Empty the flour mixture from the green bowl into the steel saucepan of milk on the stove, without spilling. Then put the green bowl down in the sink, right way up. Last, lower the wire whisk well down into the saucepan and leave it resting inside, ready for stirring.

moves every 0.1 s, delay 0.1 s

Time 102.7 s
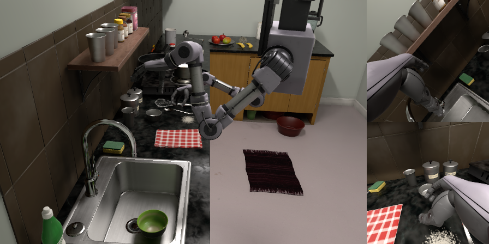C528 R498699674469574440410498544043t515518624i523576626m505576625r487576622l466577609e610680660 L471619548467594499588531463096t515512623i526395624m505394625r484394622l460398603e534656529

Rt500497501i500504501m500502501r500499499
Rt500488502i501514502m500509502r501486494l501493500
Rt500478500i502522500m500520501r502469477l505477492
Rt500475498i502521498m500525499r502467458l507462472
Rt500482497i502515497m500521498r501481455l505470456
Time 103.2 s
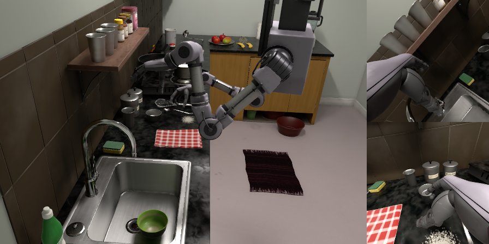C528 R499699674469574440410498544084t515497625i525597626m505595627r489545597l471551599e610680660 L471619548467594499588531463096t515512623i526395624m505394625r484394622l460398603e534656529

Ri501509498r500495470l502486462
Rr500499490l500499480
Ri500501500r500500495l500500493
Rl500500497
R500501501t500506501i500498500m500498500
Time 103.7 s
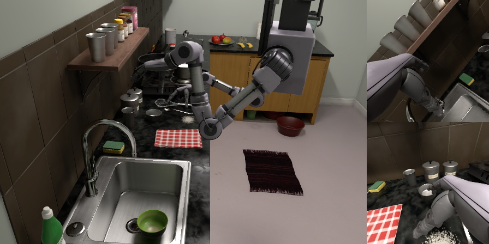C528 R499699674469574440410498544096t515488623i526606624m505606625r489540567l473537560e610680660 L471619548467594499588531463096t515512623i526395624m505394625r484394622l460398603e534656529

R501503505500502498500t500509501i500495501m500494500
R501506510501505495500t500511501i499493501m500491500
R502510516502509492500t500511500i499491500m500490500
R503513520503511490500t500511500i499490500m500489500
R504514524503513489500t500511500i499490500m500489500
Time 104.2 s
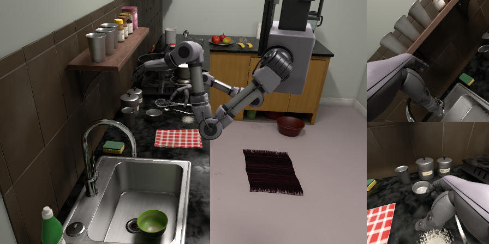C528 R499702679470578445415504552078t515502624i525595625m505596625r489540566l473537559e609679661 L471619548467594499588531463096t515512623i526395624m505394625r484394622l460398603e534656529

R505514525503514489500t500506500i499490500m500489500
R505511525504514490500t500505500i499494500m500495500
R506510525504515490500i500495500m500495500
R506508525505515490500t500504500i500498500m500498500
R507507525505515491500t501516499i499493500m500493499r500500498l500501499
